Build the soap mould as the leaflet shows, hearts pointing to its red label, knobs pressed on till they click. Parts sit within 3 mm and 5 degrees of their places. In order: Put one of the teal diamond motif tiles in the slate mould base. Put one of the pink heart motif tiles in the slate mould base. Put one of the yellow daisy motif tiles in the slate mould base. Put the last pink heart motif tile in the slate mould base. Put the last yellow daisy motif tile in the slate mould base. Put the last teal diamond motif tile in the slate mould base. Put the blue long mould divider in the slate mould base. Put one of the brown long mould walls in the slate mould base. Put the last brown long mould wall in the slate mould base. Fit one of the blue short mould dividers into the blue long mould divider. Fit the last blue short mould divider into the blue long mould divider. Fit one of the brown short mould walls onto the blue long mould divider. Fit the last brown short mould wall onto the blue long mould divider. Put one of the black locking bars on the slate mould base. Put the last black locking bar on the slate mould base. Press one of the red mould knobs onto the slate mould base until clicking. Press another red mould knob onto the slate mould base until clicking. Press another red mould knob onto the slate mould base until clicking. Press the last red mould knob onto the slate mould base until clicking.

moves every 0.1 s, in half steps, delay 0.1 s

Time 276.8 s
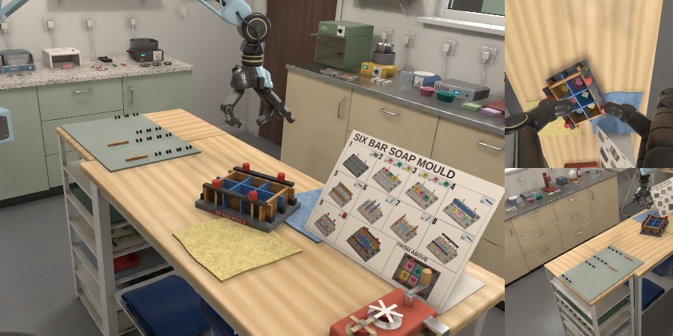C524 R504612588501600498589500546049t500462659i530623659m500535661r470625657e406487568

done
